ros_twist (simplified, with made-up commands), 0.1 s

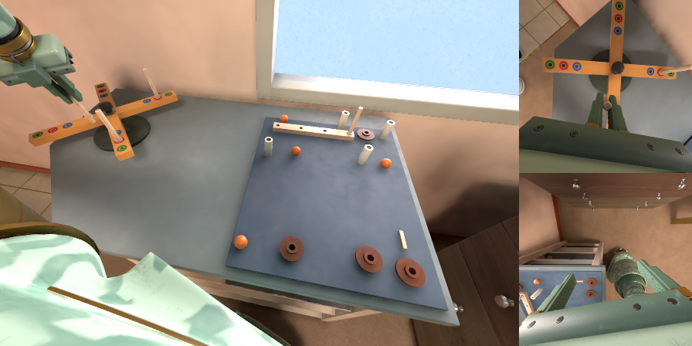R 390 -362 258, 0 0 -100, -84 -54 0, 110. L 322 613 178, 23 25 -94, 81 -59 4, 10. Base. Head 30 52. Camera 171 38 433, 53 31 -79, 50 -87 0

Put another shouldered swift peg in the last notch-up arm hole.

right_twist: {linear: {x: 0.000, y: 0.000, z: 0.000}, angular: {x: 0.00, y: 0.00, z: 0.00}}
right_gripper: {position: 0.110}
left_twist: {linear: {x: -0.147, y: 0.195, z: 0.000}, angular: {x: -0.02, y: -0.01, z: 0.55}}
left_gripper: {position: 0.000}
cmd_vel: {linear: {x: 0.000, y: 0.000}, angular: {z: 0.00}}
head: {pan: 0.00, tilt: 0.00}
